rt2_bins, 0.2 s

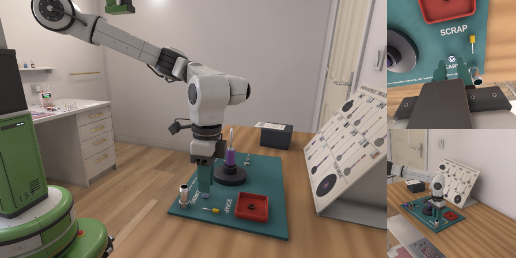R 836 -113 49, 0 0 -100, 1 -100 0, 25. Base. Camera 965 -584 340, -31 90 -29, 95 32 0

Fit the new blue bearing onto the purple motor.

0 128 128 123 128 128 128 187 128 128 128
